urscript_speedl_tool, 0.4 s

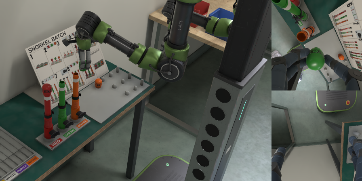R 296 1038 1737, 0 100 -1, -60 0 -80, 126, tips 0 -75 146, 12 74 147, -12 74 147. L -123 940 1351, 0 100 0, -32 0 95, 27, tips 0 21 145, 12 -22 146, -12 -23 146. Base. Camera 1984, 6 62 79, 99 -10 0

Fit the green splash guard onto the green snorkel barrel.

speedl(in_tool([0.000, 0.001, 0.000, 0.00, 0.00, 0.00]), a=5) # right
rq_move(0) # right
set_thumb([0.000, 0.000, 0.000]) # right
set_index([0.000, 0.000, 0.000]) # right
set_middle([0.000, 0.000, 0.000]) # right
speedl(in_tool([0.158, -0.123, -0.033, 0.02, -0.01, 0.10]), a=5) # left
rq_move(231) # left
set_thumb([0.000, 0.000, 0.000]) # left
set_index([0.000, 0.000, 0.000]) # left
set_middle([0.000, 0.000, 0.000]) # left
set_base([0.000, 0.000, 0.000])
